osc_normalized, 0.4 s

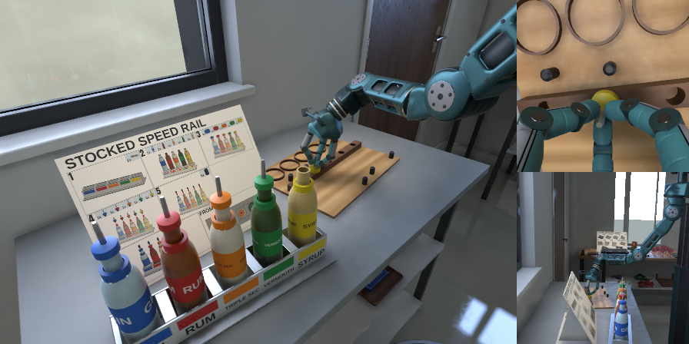R 514 -263 67, 21 4 -98, -82 -54 -19, 5, tips 0 -12 151, 9 5 151, -8 5 151. Base. Camera 293 481 503, 42 -74 -52, -89 -46 -6

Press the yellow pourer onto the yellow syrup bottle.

[-0.001, -0.001, 0.044, 0.000, 0.000, 0.000, 0.63, 0.000, 0.169, -0.118, -0.200, -0.117, -0.181, 0.195, -0.116, -0.181, 0.000, 0.000, 0.000]
